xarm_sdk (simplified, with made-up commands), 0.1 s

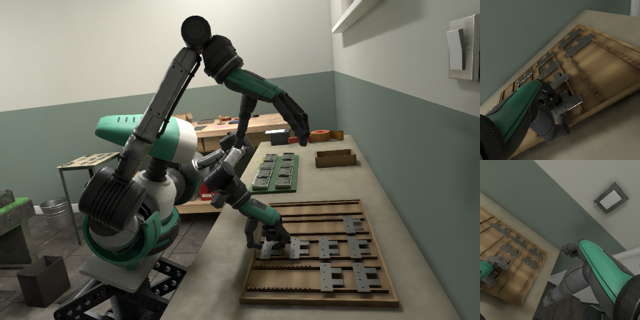R 554 -350 1174, -1 0 -100, 100 0 -1, 96, tips 15 -12 123, 21 106 124, 4 106 125, -13 107 122, -28 104 102. L 503 -195 860, -1 -1 -100, -100 2 1, 16, tips 17 -25 106, 17 -68 107, 6 -44 74, -10 -40 66, -21 -39 59. Base. Camera 622 -974 1304, -20 95 -25, 98 17 -13
right.set_servo_cartesian([554.0, -350.4, 1174.1, -179.5, -0.1, 90.0])
right.set_gripper_position(850)
right.move_thumb(15.0, -12.0, 123.1)
right.move_index(21.1, 105.6, 124.2)
right.move_middle(4.0, 106.3, 125.3)
right.move_ring(-12.5, 106.7, 121.6)
right.move_little(-28.1, 104.4, 102.2)
left.set_servo_cartesian([502.9, -194.6, 860.4, 179.6, -0.4, -91.3])
left.set_gripper_position(137)
left.move_thumb(17.3, -25.5, 105.9)
left.move_index(17.1, -68.2, 107.4)
left.move_middle(6.2, -43.8, 74.0)
left.move_ring(-9.9, -40.2, 65.9)
left.move_little(-21.4, -39.5, 59.1)
base.move(0.0, 0.0, 0.0)

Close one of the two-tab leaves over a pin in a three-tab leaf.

right.set_servo_cartesian([554.0, -350.3, 1174.1, -179.5, -0.1, 90.0])
left.set_gripper_position(105)
left.move_thumb(17.3, -29.5, 105.9)
left.move_index(17.1, -63.2, 107.4)
left.move_middle(5.8, -43.3, 73.3)
left.move_ring(-10.0, -40.1, 65.1)
left.move_little(-21.2, -39.4, 59.1)
base.move(0.0, -0.1, 0.0)
